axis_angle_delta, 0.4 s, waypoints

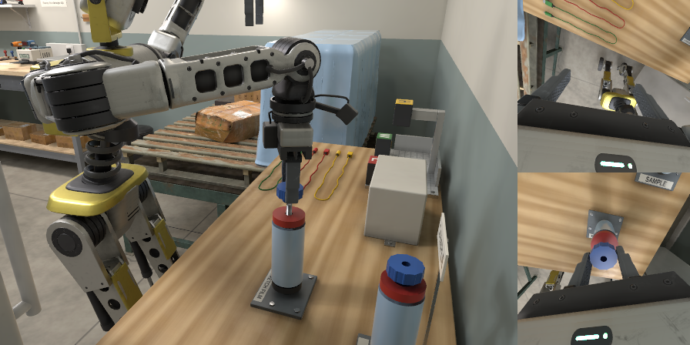R 505 -274 215, 0 0 -100, 26 -97 0, 43. L 339 218 464, 0 0 -100, 0 -100 0, 110. Base. Camera 577 -863 494, -19 90 -39, 98 20 0

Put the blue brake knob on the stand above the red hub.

right position: 0.0 -0.1 -1.1; rotation: 0.17 -0.99 0.01 0.5; gripper: 2.7
base: 0.0 0.0 0.0
